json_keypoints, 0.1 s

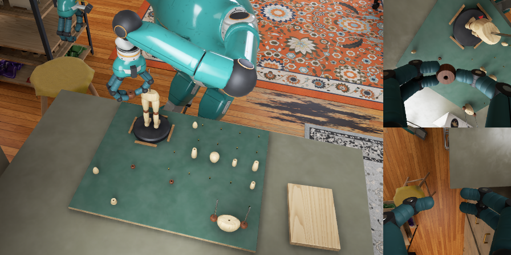R 423 -198 256, 1 0 -100, 86 51 1, 35, tips 0 -27 129, 12 26 131, -12 25 131. L 475 153 252, 3 -1 -100, -93 37 -4, 21, tips 0 20 129, 12 -18 130, -12 -18 131. Base. Camera 940 777 990, -51 -42 -75, -68 73 5
{"right": {"points": [421.6, -198.4, 376.1, 398.9, -212.1, 255.8, 446.6, -183.7, 256.4], "thumb": [0.0, -27.0, 129.3], "index": [11.5, 26.0, 131.0], "middle": [-11.5, 25.2, 130.7]}, "left": {"points": [471.1, 154.4, 371.5, 456.3, 160.7, 250.9, 494.0, 145.5, 252.3], "thumb": [0.0, 19.7, 129.2], "index": [11.5, -17.9, 130.0], "middle": [-11.5, -18.3, 130.6]}, "base": [0.0, 0.0, 0.000]}

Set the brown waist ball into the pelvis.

{"right": {"points": [421.5, -198.1, 375.4, 398.9, -211.9, 255.2, 446.4, -183.6, 255.7], "thumb": [0.0, -26.9, 129.3], "index": [11.5, 25.4, 130.8], "middle": [-11.5, 25.3, 130.6]}, "left": {"points": [432.7, 146.3, 404.2, 424.6, 151.4, 283.8, 447.3, 138.6, 284.6], "thumb": [0.0, 16.3, 127.8], "index": [11.5, -15.1, 129.0], "middle": [-11.5, -15.1, 129.3]}}
